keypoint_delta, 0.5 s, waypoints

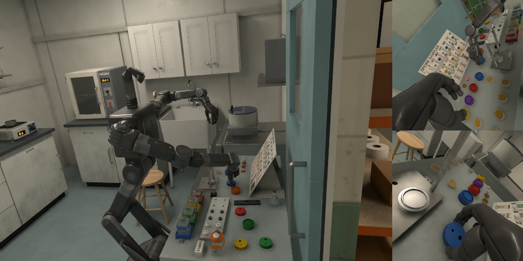R 125 850 1484, 0 100 0, 6 0 100, 49, tips 15 12 124, 24 76 125, 6 76 125, -9 40 64, -21 40 58. L 48 565 1829, 0 100 0, -60 0 80, 27, tips 15 -26 125, 24 -67 125, 6 -68 125, -10 -40 66, -21 -39 60. Base. Camera 867, -3 32 95, 99 10 0

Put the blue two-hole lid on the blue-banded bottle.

R481428471509500514493501484t501511499i499495499m500494499r499500494l500500496 L500500500497500504503500496t500500500m500500500r500500500l500500500 B500500500
